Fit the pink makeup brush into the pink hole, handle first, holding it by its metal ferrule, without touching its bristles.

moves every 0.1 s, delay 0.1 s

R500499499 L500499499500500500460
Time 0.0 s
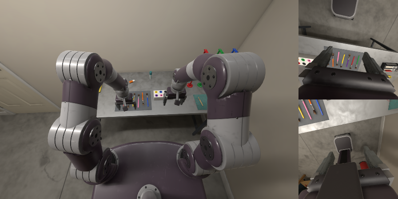C556 R535649345500600500600500505094e542544295 L464665345500600501400500496094e458550306

L501501504500505500460
L502504512501514500460
L504509523502525500478
L506513533502536501500
L507516538502544501500
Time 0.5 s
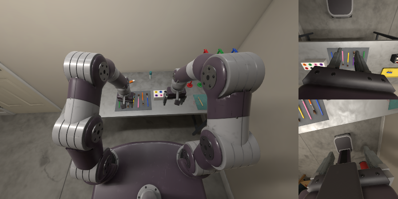C556 R535649345500600500600500505094e542544295 L466668353500600502403500522040e459553310

L507516539503546501500
L506517539503547502500
L506517536503548503500
L506517535504548503500
L506517534504548503500
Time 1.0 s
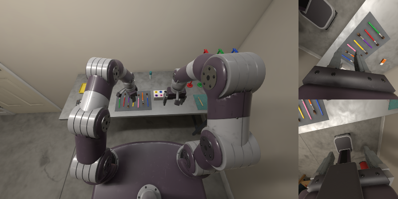C556 R535649345500600500600500505094e542544294 L469677373499600505454495589040e461567323

L506518533503549503500
L505519531503549504500
L505519528503549504500
L505519526503550505500
L504520523504549505500
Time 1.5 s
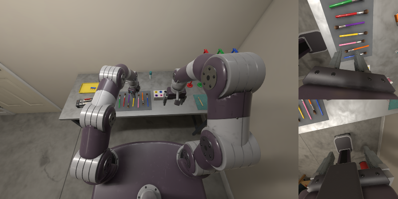C556 R535649345500600500600500505094e542544294 L473687390499600510541492591040e463583332

L503521520504549506500
L503521517503548506500
L503522514503547506500
L501520509503539506500
L500515504502527504500
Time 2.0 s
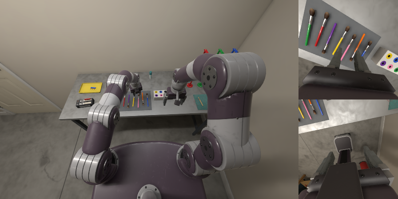C556 R535649344500600500600500505094e542544294 L474699400499599515597497526040e465598337

L500509501501515502500
L500503499501506501500
hold
L500499499
L500499499500500500487
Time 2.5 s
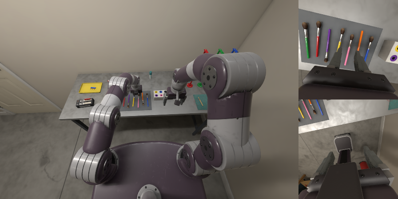C556 R535649344500600500600500505094e542544294 L474703400499599516600500506040e465603338

L501504502
L502512506
L503521508501501499500
L504528509501502499500
L503530506
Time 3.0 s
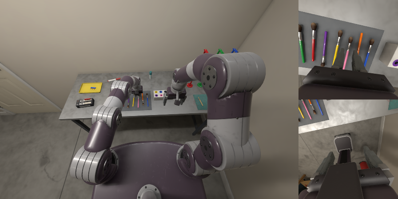C556 R535649345500600500600500505094e542544294 L475709404499599516600500505027e465610338

L502526503
L500519500
L500513499
L500506499
L500503499
